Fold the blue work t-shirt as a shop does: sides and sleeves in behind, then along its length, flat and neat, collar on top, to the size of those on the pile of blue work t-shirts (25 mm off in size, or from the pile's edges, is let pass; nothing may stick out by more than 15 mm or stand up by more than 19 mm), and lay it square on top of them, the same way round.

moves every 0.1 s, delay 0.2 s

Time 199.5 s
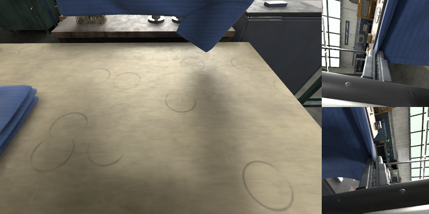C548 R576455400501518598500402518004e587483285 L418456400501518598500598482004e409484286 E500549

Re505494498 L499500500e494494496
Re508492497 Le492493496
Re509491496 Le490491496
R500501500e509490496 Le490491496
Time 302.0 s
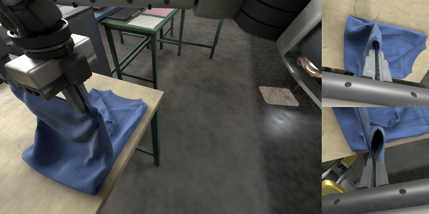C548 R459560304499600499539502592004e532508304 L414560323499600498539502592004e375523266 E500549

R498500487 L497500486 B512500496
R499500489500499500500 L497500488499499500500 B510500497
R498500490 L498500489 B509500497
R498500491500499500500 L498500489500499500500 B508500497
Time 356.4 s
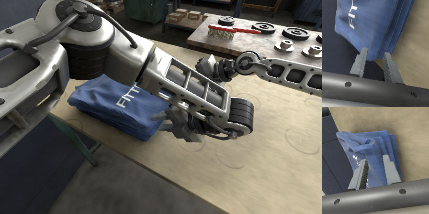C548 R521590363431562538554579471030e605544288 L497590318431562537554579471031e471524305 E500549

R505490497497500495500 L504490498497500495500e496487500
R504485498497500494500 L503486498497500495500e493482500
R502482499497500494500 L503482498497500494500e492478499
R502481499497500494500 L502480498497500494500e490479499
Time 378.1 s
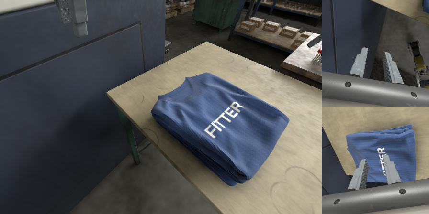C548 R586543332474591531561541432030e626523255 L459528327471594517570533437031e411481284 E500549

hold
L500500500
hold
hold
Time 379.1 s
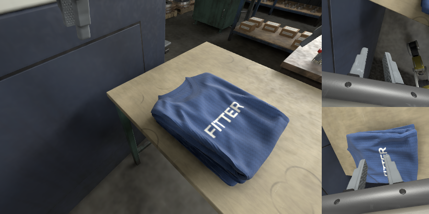C548 R584544335476592530562539432033e625522258 L461529327472595516571532437035e412482286 E500549

R481509516499501495504 L517515504497501495504
R479510518498501494500 L519517504497502495500
R478511519497501494504 L519518505497502495504
R478513519498501494500 L519520505497501494500
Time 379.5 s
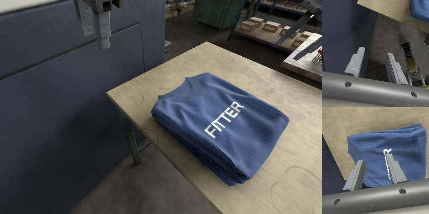C548 R576547341482594528564533430042e621521268 L467535329479597513572524435042e415485290 E500549

R478514520498501494504 L519521505497501494505
R478515521498501493500 L519522505497502494500
R478516521498501493505 L519523505496502493504
R479517521497501493500 L517524505496502493500
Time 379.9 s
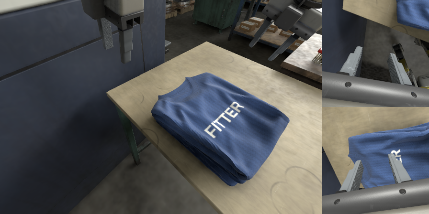C548 R566552350492597525565524428050e613520281 L476544331487599509572515432051e418490295 E500549

R480518521497501493500 L516525505497502494500
R481518521498500494500 L515525505497501496500e508512509
R482518520498499495500 L515525504497501497500e510512509
R484520519498499495500 L514525503498501497500e509514509
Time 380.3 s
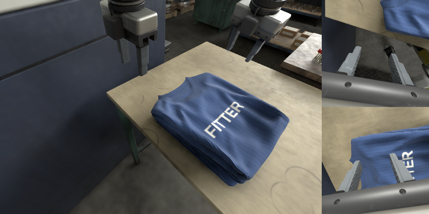C548 R557560359503598520566513426055e601519294 L484555333497600503571504430055e421496300 E500549

R484521518498500495503 L512525504498501498503e509513508
R485520517498500495500 L510523504498501498500
R486520516498500495500 L510522503498501498500
R488519514498500496500 L509522503498501498500
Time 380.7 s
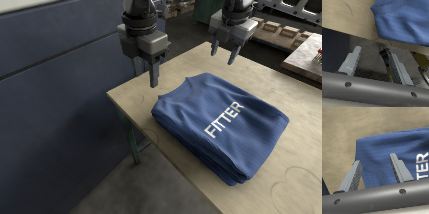C548 R549569368511598517568505426058e588522302 L490566335501600499570499429058e426502304 E500549

R489518512499499496500 L508521502498501498500
R491517511499499496500 L507519502498501498500
R492516510499500497503 L505517502499500499503
R493514509499500497500 L504515502499500499500
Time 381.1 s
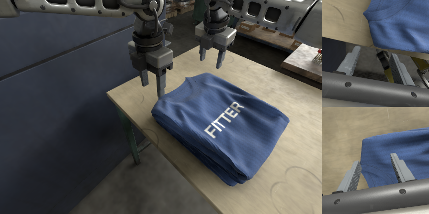C548 R544578374517598513568498427058e575525307 L494576336504600495569494428058e429508306 E500549

R494511507 L504512501
R496506504500500499500 L502506500499500499500
hold
L500500500
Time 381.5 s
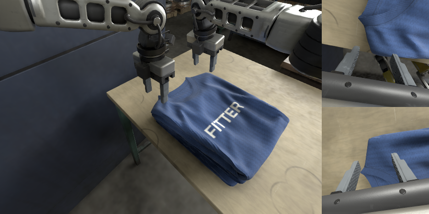C548 R541584378521597512568494427061e565528309 L496583337505600494568492427061e431513308 E500549

hold
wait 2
R501503500499500500500 L500503500
R502507501499500499500 L500507500
R502511501499500499500 L500511500
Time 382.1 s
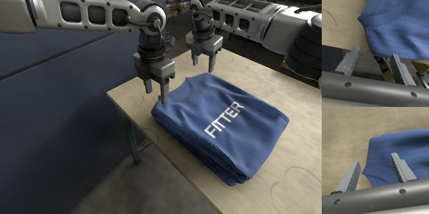C548 R540584379522597512568494427061e564528310 L496583337506600493568491428061e431513308 E500549

R502512501499500499500 L501512500
R503513502499500499500 L501513500
R504514502499500499500 L500514500
R503515501499500499500 L500515499
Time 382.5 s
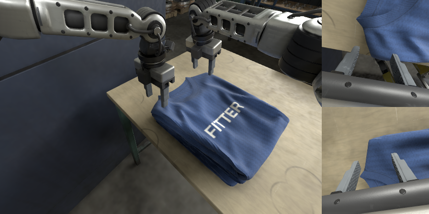C548 R541588379523597510568491427061e562530310 L496587337506600493568491428061e431515309 E500549

R503513501499500499500 L501513499
R503510501499500499500 L501511500
R502508501499500499492 L501509500500500500492
R502505499 L502504499
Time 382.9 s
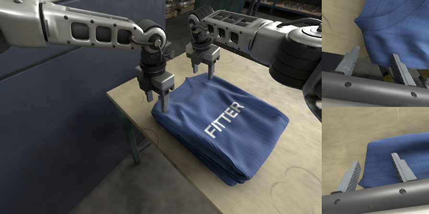C548 R543594380524597508568489427061e560534310 L497593337506600493568491428061e432518309 E500549

R503501498500500500488 L502501498500500500492
R503500497 L503500497
R503501497500500500490 L503500497500500500490
R503500497 L503499497
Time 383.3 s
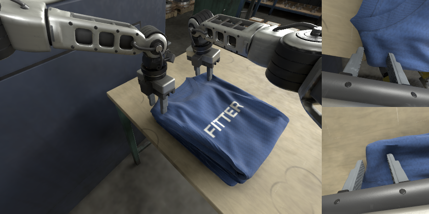C548 R544596379525596508568488427045e559535310 L497596336506600493568491427045e432520310 E500549

R503500497500500500494 L503499497500500500494
R504501497 L503500497
R503500497500500501492 L503500497500500500492
R504500497 L503500497
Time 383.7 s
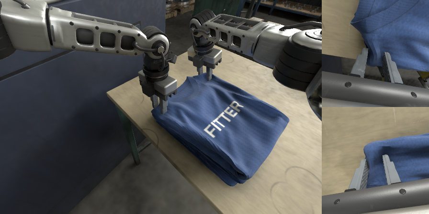C548 R545596378526596507568488427029e563534310 L499595335506600493568491428029e433519310 E500549

R503501498500500500493 L503500497500500500493
R503501497 L503500497
R503500497500500500494 L503499497500500500493
R504500497 L504499497
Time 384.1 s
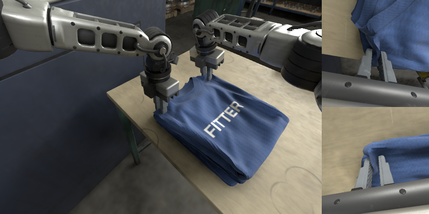C548 R546596377525597507568488427014e566534309 L500595334506600493568491428015e434519310 E500549

R503500497500500500495 L503500497500500500495
R502501497 L502501497
hold
R501500500 L501500499
